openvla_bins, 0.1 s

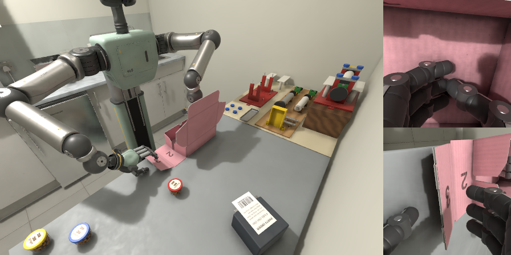R -188 150 761, 56 14 81, 40 -91 -12, 55, tips 0 -43 145, 23 30 146, 0 30 146, -23 30 146. L 35 30 959, 9 78 62, 68 -50 54, 0, tips 0 8 142, 23 -3 144, 0 -6 144, -23 -3 144. Base. Camera 613, -4 -80 -59

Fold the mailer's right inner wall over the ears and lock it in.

130 126 129 128 128 128 117 128 131 128 128 130 128 128 130 128 128 130 128 128 128 128 128 128 128 0 128 129 129 128 128 128 128 128 128 128 128 128 128 128 128
